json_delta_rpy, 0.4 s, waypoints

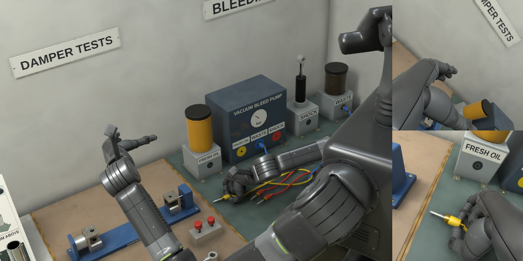R 516 -150 -4, 20 30 -93, 87 -50 3, 3, tips 18 34 106, 18 58 107, 7 45 63, -10 43 56, -22 42 51. L 589 141 387, 14 -97 -17, -96 -18 21, 96, tips 15 12 123, 21 -106 124, 4 -106 125, -13 -107 122, -28 -104 102. Base. Camera -274 889 1124, 55 -63 -54, -79 -61 -8

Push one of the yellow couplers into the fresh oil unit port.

{"right": {"position": {"x": 0.0, "y": 0.1, "z": 0.1}, "grip": 0.00, "thumb": {"thumb_x": 0.3, "thumb_y": 8.2, "thumb_z": -4.1}, "index": {"index_x": 2.2, "index_y": -9.4, "index_z": -5.1}, "middle": {"middle_x": 0.0, "middle_y": 0.0, "middle_z": -0.1}, "ring": {"ring_x": -0.1, "ring_y": 0.3, "ring_z": -0.2}, "little": {"little_x": 0.7, "little_y": -0.8, "little_z": 0.8}}, "left": {"position": {"x": 0.0, "y": 0.1, "z": 0.0}, "rotation": {"roll": 0.0, "pitch": -0.1, "yaw": 0.0}}, "base": {"forward": 0.1, "left": 0.1, "turn_left": 0.0}}
